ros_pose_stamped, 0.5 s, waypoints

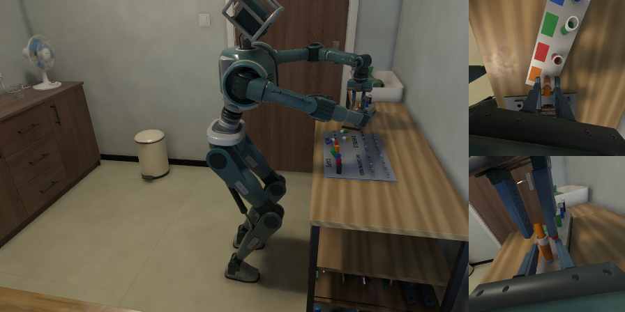R 543 160 876, 7 97 -23, 100 -7 0, 34. L 541 159 921, 0 0 -100, 95 -32 0, 28. Base. Camera 260 -1519 1486, -18 87 -45, 98 18 -5
right_pose: {position: {x: 0.5425, y: 0.1602, z: 0.8757}, orientation: {x: -0.573, y: -0.533, z: -0.455, w: 0.425}}
right_gripper: {position: 0.0336}
left_pose: {position: {x: 0.5407, y: 0.1589, z: 0.9210}, orientation: {x: 0.813, y: 0.583, z: 0.000, w: 0.002}}
left_gripper: {position: 0.0282}
base: {forward: 0.0000, left: 0.0000, turn_left: 0.000}

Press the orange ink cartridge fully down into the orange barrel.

right_pose: {position: {x: 0.5425, y: 0.1599, z: 0.8759}, orientation: {x: -0.570, y: -0.536, z: -0.454, w: 0.426}}
right_gripper: {position: 0.0000}
left_pose: {position: {x: 0.5406, y: 0.1587, z: 0.9214}, orientation: {x: 0.809, y: 0.588, z: 0.000, w: 0.002}}
left_gripper: {position: 0.0002}
base: {forward: -0.0001, left: 0.0002, turn_left: 0.001}
